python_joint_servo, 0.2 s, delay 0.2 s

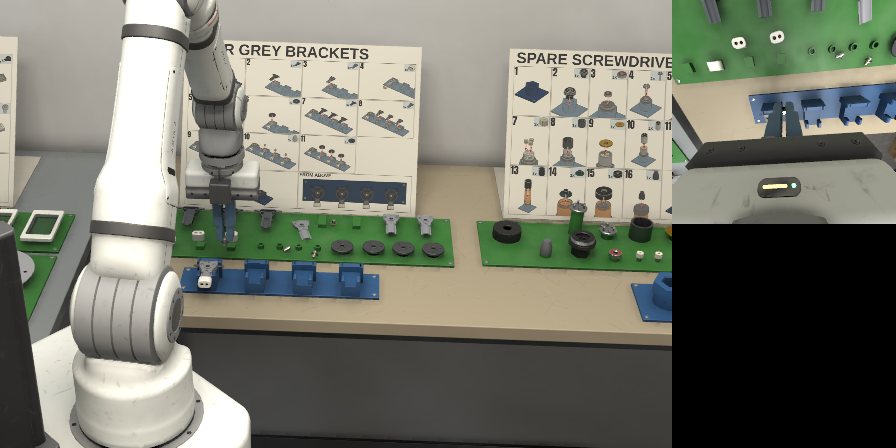R joints -36 28 118 0 33 -6, 434 267 72, 1 0 -100, 67 -74 0, 5. Torso joints 480. Base. Camera -545 -913 1024, 62 59 -52, 70 -71 2
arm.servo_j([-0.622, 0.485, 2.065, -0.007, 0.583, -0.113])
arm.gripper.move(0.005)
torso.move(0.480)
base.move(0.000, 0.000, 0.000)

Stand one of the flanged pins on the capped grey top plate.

arm.servo_j([-0.664, 0.439, 2.171, -0.006, 0.526, -0.073])
arm.gripper.move(0.000)
